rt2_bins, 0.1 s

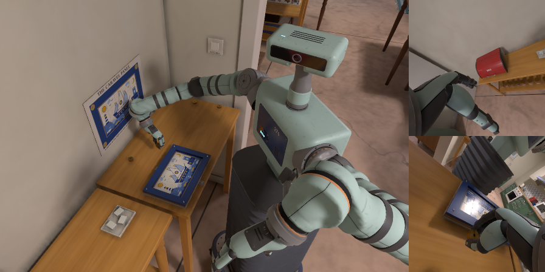R 409 -412 72, 1 -1 -100, -48 87 -1, 18, tips 13 23 104, 17 54 105, 3 53 105. L 378 414 575, 0 0 -100, -100 0 0, 81, tips 13 10 103, 18 -89 104, 3 -90 105. Base. Camera 511 601 1092, -23 -68 -70, -95 31 0

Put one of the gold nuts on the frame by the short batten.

0 118 128 128 127 128 156 244 128 128 128 128 128 128 128 128 128 128 128 128 128 128 128 0 128 128 128 128 128 128 128 128 128 128 128 128
